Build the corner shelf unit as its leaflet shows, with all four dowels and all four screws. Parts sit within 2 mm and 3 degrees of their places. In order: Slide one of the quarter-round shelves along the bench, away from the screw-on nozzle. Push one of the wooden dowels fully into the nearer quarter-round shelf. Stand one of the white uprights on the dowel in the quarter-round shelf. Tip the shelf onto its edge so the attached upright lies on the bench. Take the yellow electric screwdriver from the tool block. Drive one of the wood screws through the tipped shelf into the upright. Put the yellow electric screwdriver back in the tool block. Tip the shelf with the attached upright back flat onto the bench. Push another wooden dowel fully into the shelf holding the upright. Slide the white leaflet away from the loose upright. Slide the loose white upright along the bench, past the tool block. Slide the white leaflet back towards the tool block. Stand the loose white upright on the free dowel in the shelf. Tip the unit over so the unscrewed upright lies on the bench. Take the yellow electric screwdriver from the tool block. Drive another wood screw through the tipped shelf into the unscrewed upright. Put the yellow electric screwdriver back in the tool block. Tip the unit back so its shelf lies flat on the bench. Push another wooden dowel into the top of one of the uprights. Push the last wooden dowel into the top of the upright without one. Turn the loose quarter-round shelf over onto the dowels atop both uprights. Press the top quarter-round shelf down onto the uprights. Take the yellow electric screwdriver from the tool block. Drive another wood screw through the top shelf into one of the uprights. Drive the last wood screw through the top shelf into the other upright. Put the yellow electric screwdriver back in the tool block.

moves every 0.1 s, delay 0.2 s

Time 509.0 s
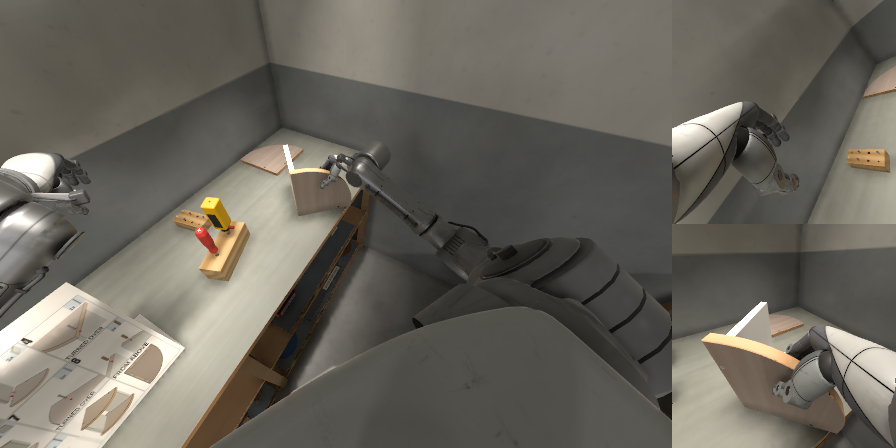C552 R487637408443581487476499597011t516536634i526563635m508564635r489565631e579622325 L366586338469590529538540417053t513484634i525415635m506414635r489414631e360590229 E470551

Rt507546473
Rt507546473
R501499499500500500500t507546474
Rt507546474
Rt507546473
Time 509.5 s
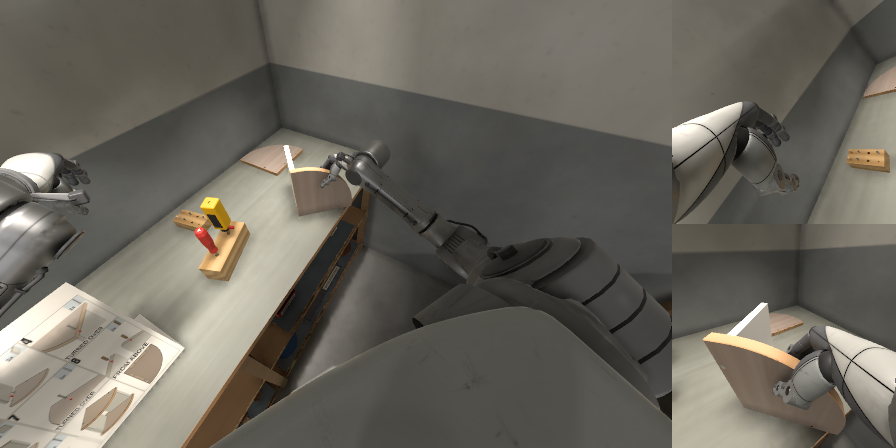C552 R487637408443581486476499597011t516536634i525563635m507564635r489565632e578621326 L366585338469590530538540417053t513484634i525415635m506414635r489414631e360590229 E470551

Rt507546473
R500499498500500500500t507546473
Rt507546474
Rt507546474
Rt507546474
Rt507545475i496473487m499485493
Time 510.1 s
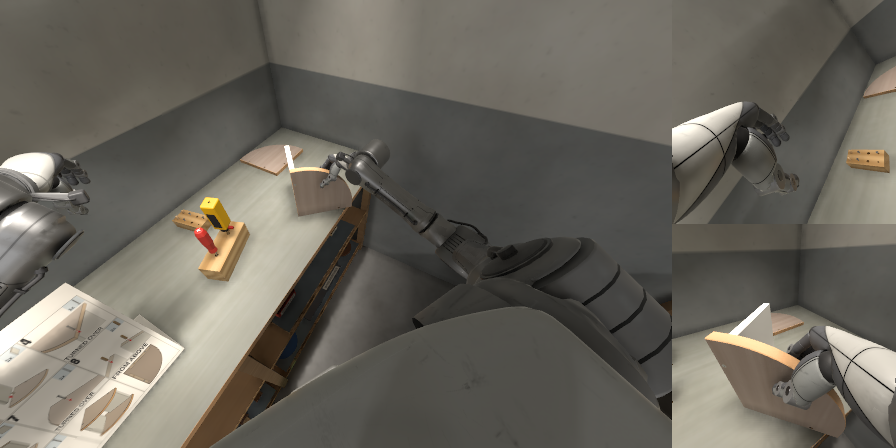C552 R486637408444581486475499597011t516536634i525563635m507564635r489565631e578621326 L366585338469590529538540417053t513484634i525415635m506414635r489414631e360590228 E470551

Rt503523491i498487495m499493497r500497499
Rt500499500i501500500m500499500r500500501
Ri501500500m500501500r500501500
R500499499i500501500
Rt500500499m500501500r500501499
Ri500501500m500501500r500502500
Rt499496499i500505499m500505499r500505500
Rt499493500i500510499m500509499r500508500
Rt498490501i500511500m500511500r500510500
